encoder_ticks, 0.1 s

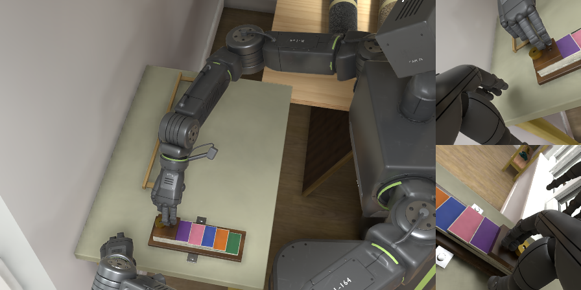R joints 76 24 -84 90 85 -54 -13, 515 44 56, 0 0 -100, 24 97 0, 41, tips 12 13 104, 20 66 106, 7 68 106, -9 34 56, -18 33 50. L joints 87 44 -94 68 127 -62 -65, 598 197 88, 1 -7 -100, -20 98 -7, 81, tips 13 10 103, 18 -89 104, 3 -90 105, -11 -90 102, -24 -88 86. Torso joints 666. Base. Camera 414 655 1117, 1 -60 -80, -100 -3 1
2916,2317,1091,3069,3019,1433,1898,41,12,13,104,20,66,106,7,68,106,-9,34,56,-18,33,50,3037,2543,981,2823,3495,1338,1307,81,13,10,103,18,-89,104,3,-90,105,-11,-90,102,-24,-88,86,666,0,0,2048

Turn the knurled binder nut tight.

2916,2314,1091,3064,3019,1432,1898,44,12,13,104,20,66,106,6,74,106,-9,34,56,-18,33,50,3037,2543,981,2823,3496,1338,1306,81,13,10,103,18,-89,104,3,-90,105,-11,-90,102,-24,-88,86,666,0,0,2048
